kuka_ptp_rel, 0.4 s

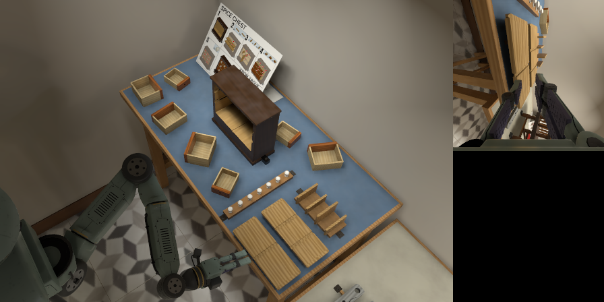R joints -26 103 101 139 -22 -97 -21, 692 -244 83, 94 -13 -33, 32 -4 95, 26. Torso joints 598. Base. Camera 386 -595 1339, 34 47 -82, 81 -58 0

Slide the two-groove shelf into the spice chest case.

PTP_REL {A1 7.95, A2 -3.40, A3 10.02, A4 -6.63, A5 9.54, A6 -8.42, A7 -5.89}
SET_torso({t1 -0.9})
